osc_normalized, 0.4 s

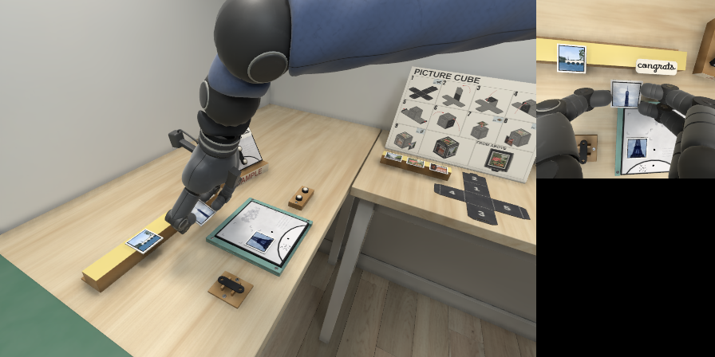R 704 -620 62, 29 -18 -94, -32 -94 9, 38, tips 0 -31 158, 15 30 160, -15 30 160. Base. Camera 517 -213 415, 12 -84 -52, -98 -18 7

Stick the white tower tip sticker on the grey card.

[-0.235, -0.045, -0.045, 0.155, 0.260, 0.001, 0.69, 0.000, 0.000, 0.000, 0.000, 0.000, 0.000, 0.000, 0.000, 0.000, 0.001, 0.000, 0.002]
